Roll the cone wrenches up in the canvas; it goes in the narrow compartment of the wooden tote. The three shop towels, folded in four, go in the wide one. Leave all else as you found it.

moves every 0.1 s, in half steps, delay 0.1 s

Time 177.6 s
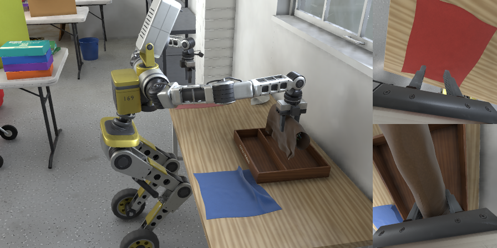C527 R606686588500600500599500517047e536635570 L502691749500600500530500405045e441640787

hold
hold
hold
hold
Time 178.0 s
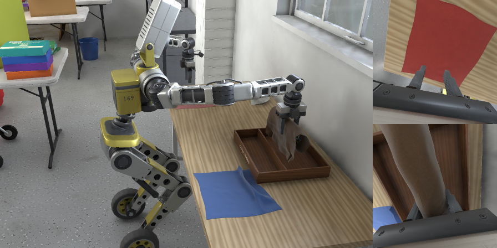C527 R605687588500600500599500517047e535635570 L502691749500600500530500405045e441640787

hold
R498494501
hold
hold
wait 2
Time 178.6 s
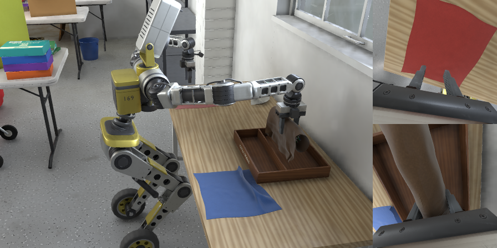C527 R605687588500600500599500517047e535635570 L502691749500600500530500405045e441640787

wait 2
R491506499
R482516497
R478522496
R478520496
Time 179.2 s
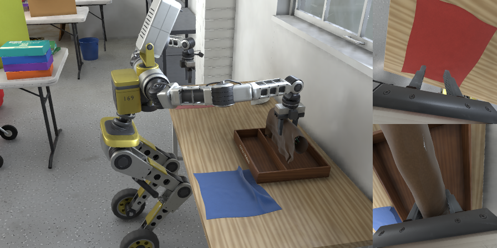C527 R603689587500600500599500517047e533636566 L502691749500600500530500405045e441640787

R476516497
R476514497
R476510497
R474508496
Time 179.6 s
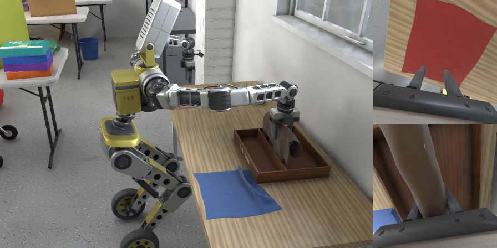C527 R598694587500600500599500517047e530638561 L502691749500600500530500405045e441640787

R472506496
R474504496
R474500496
R474500498
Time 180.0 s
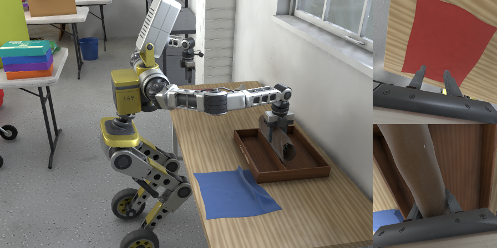C527 R593696586500600500599500517047e526639556 L502691749500600500530500405045e441640787

R474500498e482500483
R475498495e483498484
R475496495e483500484
R476498497
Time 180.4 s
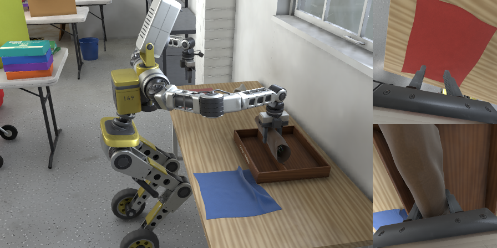C527 R587696585500600500599500517047e522639552 L502691749500600500530500405045e441640787

R485498498
hold
hold
hold
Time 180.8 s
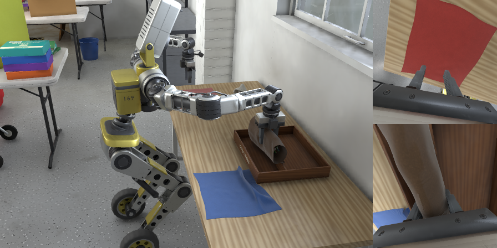C527 R585697585500600500599500517047e521640551 L502691749500600500530500405045e441640787

hold
hold
hold
hold
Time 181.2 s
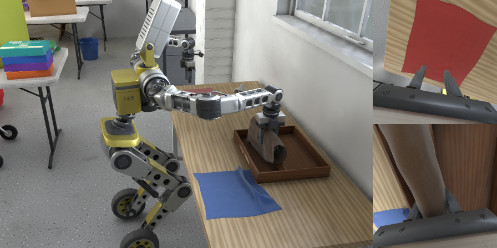C527 R585697585500600500599500517047e521640551 L502691749500600500530500405045e441640787

hold
hold
hold
hold
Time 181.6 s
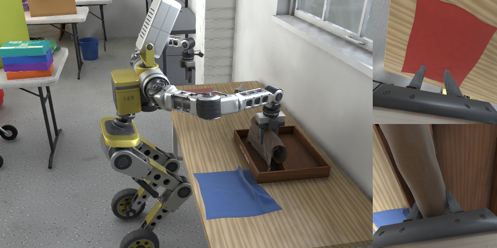C527 R585697585500600500599500517047e521640551 L502691749500600500530500405045e441640787

hold
hold
hold
hold
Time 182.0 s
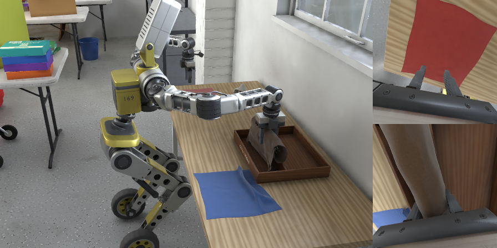C527 R585697585500600500599500517047e521640551 L502691749500600500530500405045e441640787

hold
hold
hold
hold
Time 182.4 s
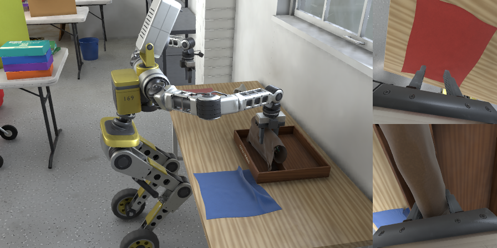C527 R585697585500600500599500517047e521640551 L502691749500600500530500405045e441640787

hold
hold
hold
hold
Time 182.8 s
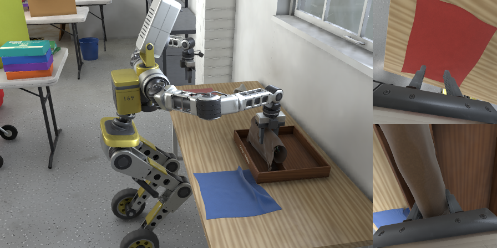C527 R585697585500600500599500517047e521640551 L502691749500600500530500405045e441640787

hold
hold
R500498500500500500490
R500498500
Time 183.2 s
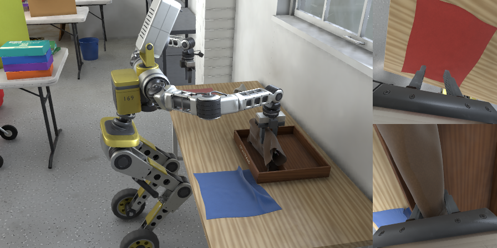C527 R585696585500600500599500517038e521640551 L502691749500600500530500405045e441640787

hold
hold
hold
hold
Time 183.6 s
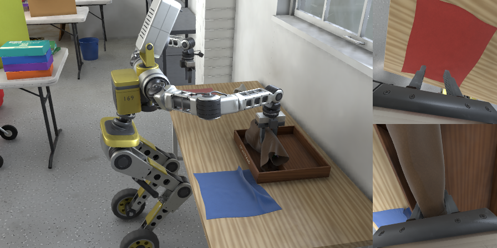C527 R585696585500600500599500517038e521640551 L502691749500600500530500405045e441640787

R500498500500500500490
hold
hold
hold
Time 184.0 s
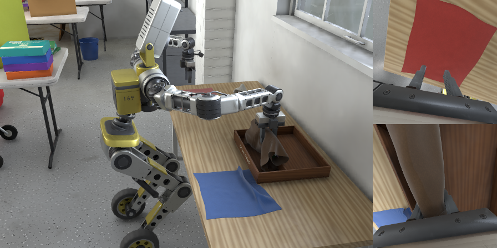C527 R585696585499600500599500517037e521640551 L502691749500600500530500405045e441640787

hold
R489496497
R478498496
R472500496
R474500496
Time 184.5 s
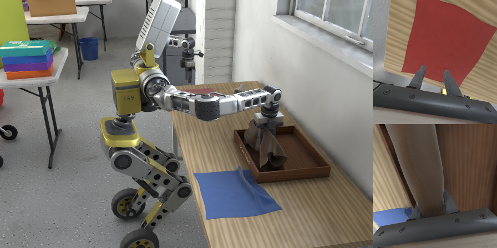C527 R582697584500600500599500517037e518641548 L502691749500600500530500405045e441640787

R475504495
R478510496
R480512498
R483514499
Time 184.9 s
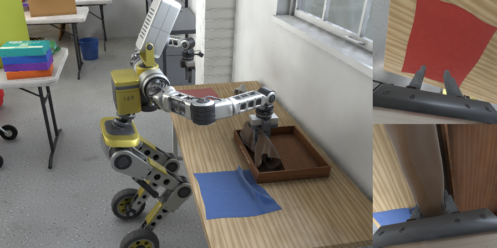C527 R577699583500600500599500517037e514644546 L502691749500600500530500405045e441640787

R487516498
R489516497
R494508500
R498500501
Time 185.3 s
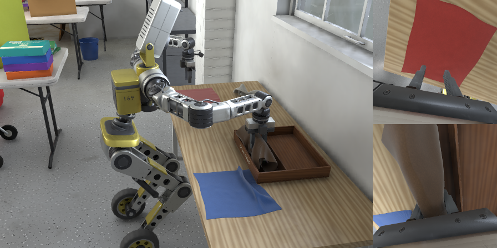C527 R574703583500600500599500517037e513645544 L502691749500600500530500405045e441640787

hold
hold
hold
hold
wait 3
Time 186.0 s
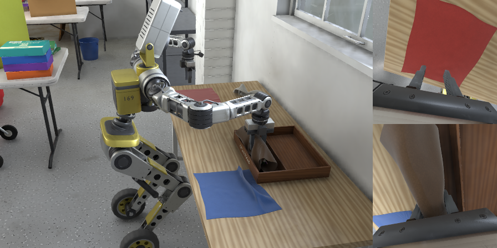C527 R574703583500600500599500517037e513645544 L502691749500600500530500405045e441640787

hold
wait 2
R498502501499500503500
R498508501499500504500
R498510501498500507500
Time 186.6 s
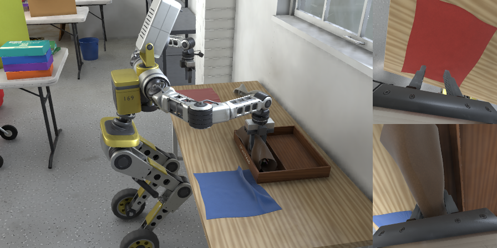C527 R574704583498600500599502517037e514645545 L502691749500600500530500405045e441640787

R498510501498500507500
R497508499
hold
hold
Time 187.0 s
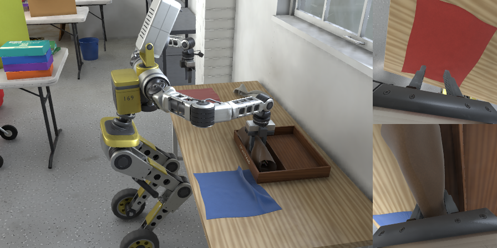C527 R574705583495600499598505517037e515645546 L502691749500600500530500405045e441640787

hold
hold
hold
hold
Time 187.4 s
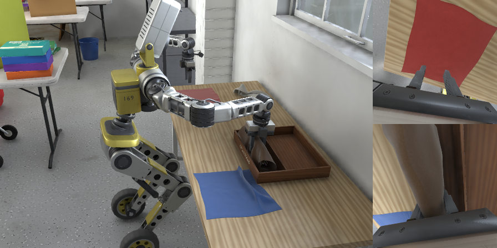C527 R573705583495600499598505517036e515645546 L502691749500600500530500405045e441640787

R500502500
hold
hold
hold
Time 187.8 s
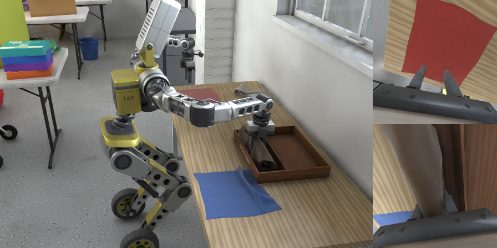C527 R573705583495600499598505517036e515645546 L502691749500600500530500405045e441640787

hold
hold
hold
hold
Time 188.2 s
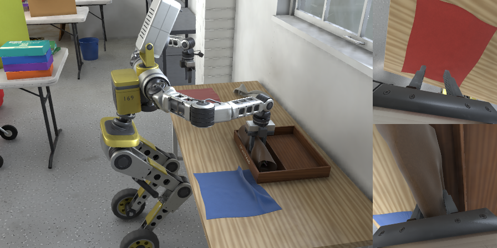C527 R573705583495600499598505517036e515645546 L502691749500600500530500405045e441640787

hold
hold
hold
hold
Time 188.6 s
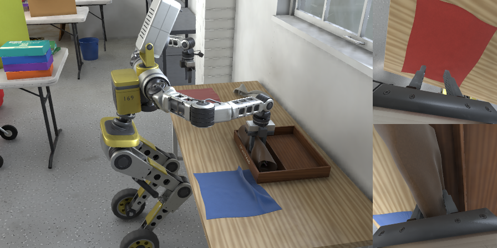C527 R573705583495600499598505517036e515645546 L502691749500600500530500405045e441640787

hold
hold
hold
hold
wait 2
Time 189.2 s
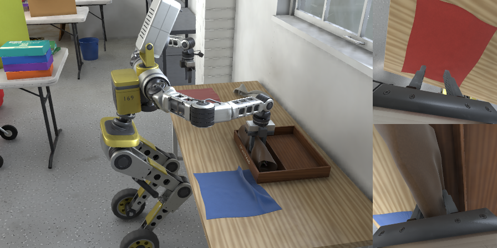C527 R573705583495600499598505517036e515645546 L502691749500600500530500405045e441640787

hold
hold
hold
hold
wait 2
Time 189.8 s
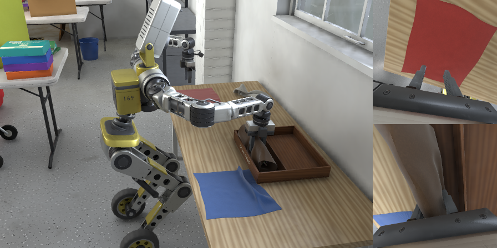C527 R573705583495600499598505517036e515645546 L502691749500600500530500405045e441640787

hold
hold
hold
hold
R500502500500500500490
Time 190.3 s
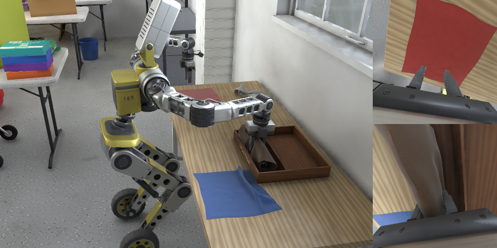C527 R573705583495600499598505517036e515645546 L502691749500600500530500405045e441640787

hold
hold
hold
hold
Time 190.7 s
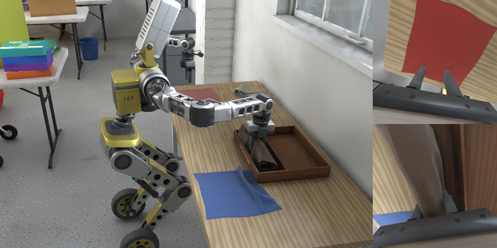C527 R573705583495600499598505517035e515645546 L502691749500600500530500405045e441640787

hold
hold
hold
hold
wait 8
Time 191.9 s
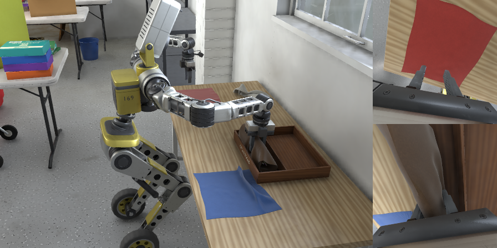C527 R573705583495600499598505517035e515645546 L502691749500600500530500405045e441640787

hold
hold
hold
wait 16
R502502499500500506500
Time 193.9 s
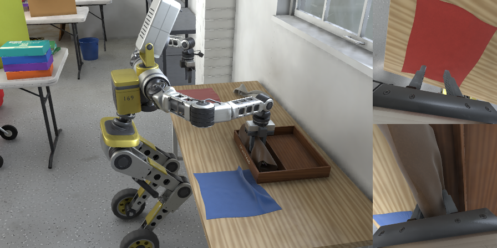C527 R573705583495600499598505517035e515645546 L502691749500600500530500405045e441640787

R506502500499500511500
R509504501498500513500
R507504502496500516500
R509502501496500516500
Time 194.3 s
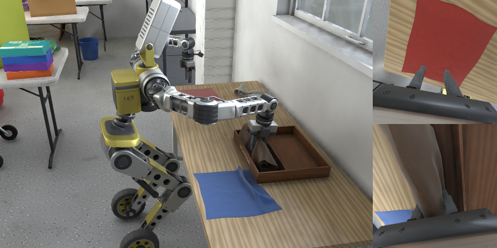C527 R575705583485599497597515517035e520643550 L502691749500600500530500405045e441640787

R509502501498502513500e527486525
R508504500498500513500
R509502501498500513500
R507504502498500513500
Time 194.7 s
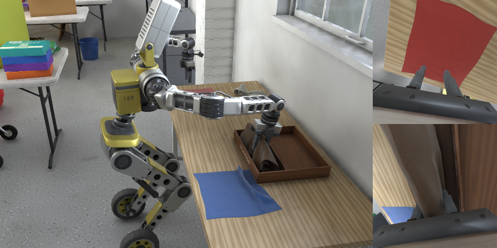C527 R576705583475597496595525516035e525641555 L502691749500600500530500405045e441640787

R507502502497500511500
R504502501498500507500
hold
hold
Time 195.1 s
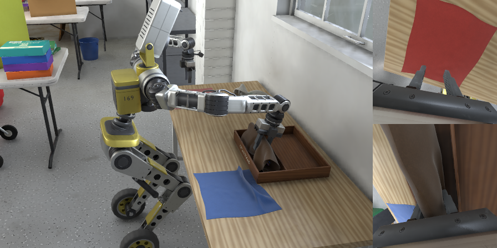C527 R577705583470595495594531516035e528640558 L502691749500600500530500405045e441640787

hold
R500502500
hold
hold
